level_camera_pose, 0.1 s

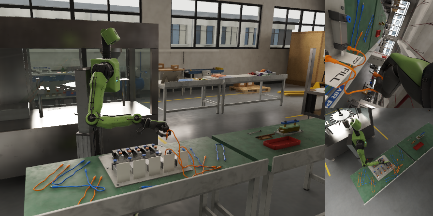R 41 549 1502, 56 35 -75, 81 -5 58, 0, tips 19 36 105, 19 55 107, 6 46 62, -10 44 55. Base. Camera 1629, 0 24 97, 100 -1 0
R510637625556535425581495558000t500500500i500500500m500500500r500500500 B500500500

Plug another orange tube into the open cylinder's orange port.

R501643626564529429574503568000t500508497i503487490m500500498r500500499
